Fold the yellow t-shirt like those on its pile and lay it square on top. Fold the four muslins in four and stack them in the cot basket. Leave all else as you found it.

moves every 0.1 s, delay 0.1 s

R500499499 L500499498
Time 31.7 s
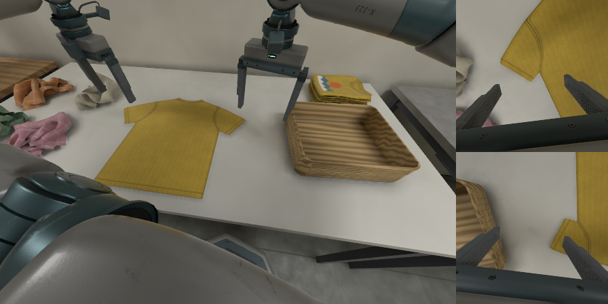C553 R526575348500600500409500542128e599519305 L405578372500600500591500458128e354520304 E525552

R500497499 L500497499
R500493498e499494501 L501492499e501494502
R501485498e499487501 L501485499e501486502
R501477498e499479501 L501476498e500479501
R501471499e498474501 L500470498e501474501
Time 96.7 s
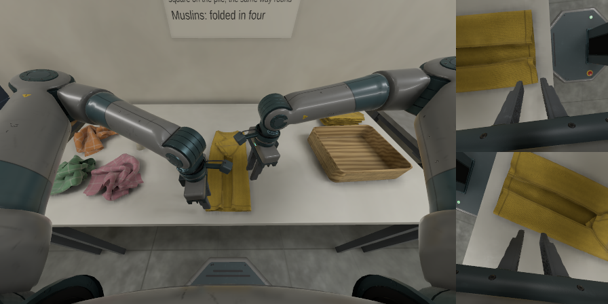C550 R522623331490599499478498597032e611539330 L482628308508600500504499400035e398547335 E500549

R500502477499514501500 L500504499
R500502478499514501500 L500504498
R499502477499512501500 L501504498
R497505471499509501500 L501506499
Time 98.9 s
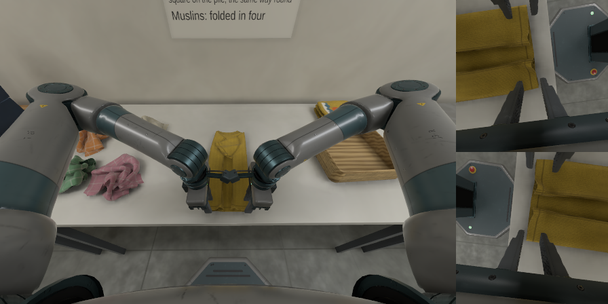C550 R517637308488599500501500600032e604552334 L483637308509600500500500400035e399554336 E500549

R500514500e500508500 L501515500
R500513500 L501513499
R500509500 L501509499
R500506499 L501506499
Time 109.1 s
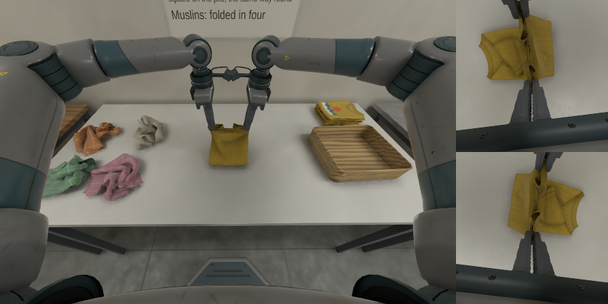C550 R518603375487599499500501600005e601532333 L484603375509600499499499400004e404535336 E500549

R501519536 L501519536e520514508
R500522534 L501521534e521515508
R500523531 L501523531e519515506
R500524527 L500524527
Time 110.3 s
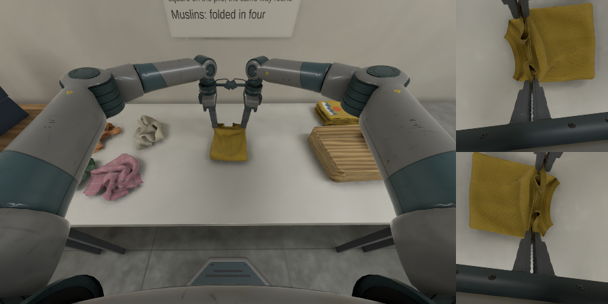C550 R518623401487599500500500600005e586547340 L485623401509600499499499400004e419548341 E500549

R500504501 L500504501
L500502500501500500500
hold
R500499499
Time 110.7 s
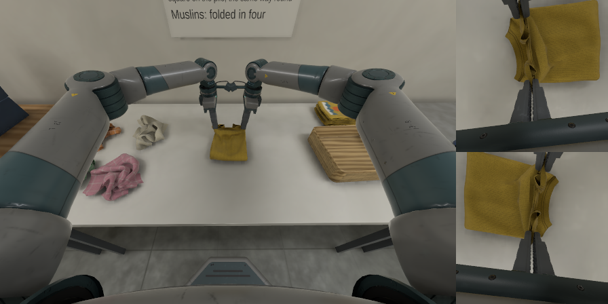C550 R518626402487599500500500600005e585548340 L485626402509600500499500400004e420550341 E500549

hold
hold
R500502499 L499502499
R500506500 L499505499
R500511501 L500511500
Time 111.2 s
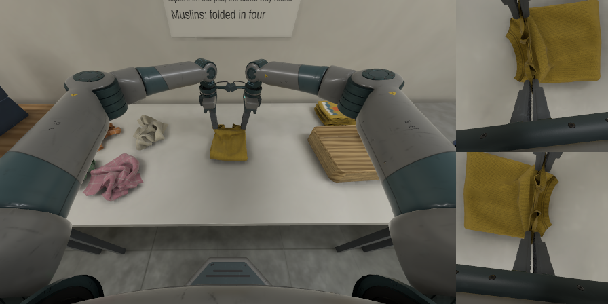C550 R518626402487599500500500600005e585549340 L485626402509600500499500400004e419550341 E500549

R500515502 L500515501
R501517502 L501518501
R501518502 L500518501
R500518502 L501517501e508511501
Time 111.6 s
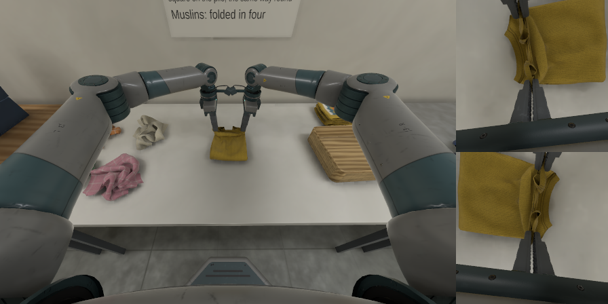C550 R518630403487599500500500600005e584552340 L485630403509600500499500400004e420553341 E500549

R500517502 L500516501e508509501
R500514502 L500514500
R501509501 L500510500500500500503
R500505500 L500505500
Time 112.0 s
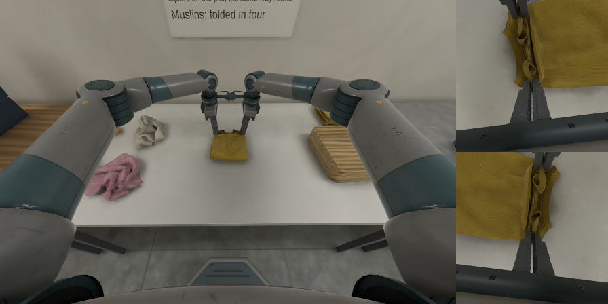C550 R519637404487599500500500600005e583555341 L485637404509600500499500400004e422556341 E500549

R500502500500500500508 L500502500500500500508
R500500501 L500500501
R500499501500500500508 L500499501500500500509
R500499501
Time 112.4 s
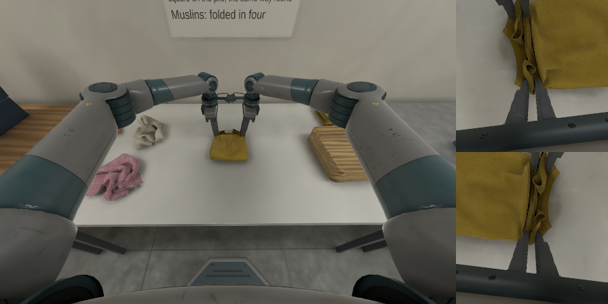C550 R519639405487599500500500600013e582556341 L485639404509600500499500400013e422557342 E500549

R500499501500500500505 L500498501500500500504
hold
hold
R500499500
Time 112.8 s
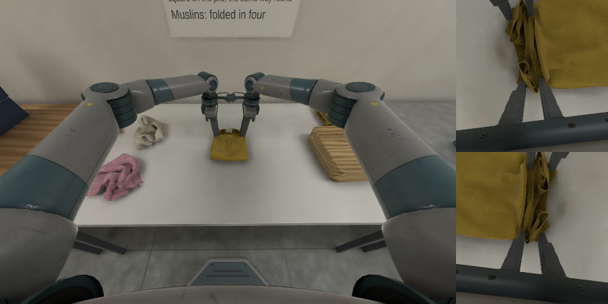C550 R519639405487599500500501600026e582556341 L485639405509600499499500400026e423557342 E500549

hold
hold
hold
hold
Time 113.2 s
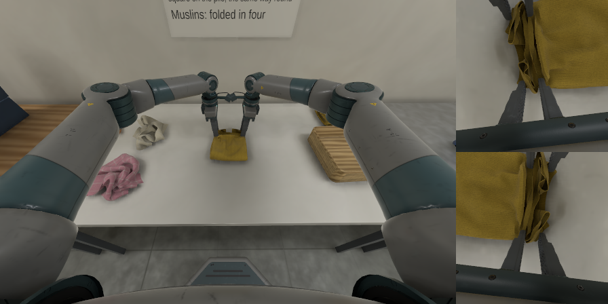C550 R519639406487599499500501600026e581557341 L485639405509600499499500400026e423557342 E500549

L500499499
hold
R500499499501500500500 L500499500
R500499500 L500499501501500500500
R500499503502500500500 L500499503502500500500
R500499507504500500500 L500499507504500500500
R500499511505500500500 L499499511505500500500
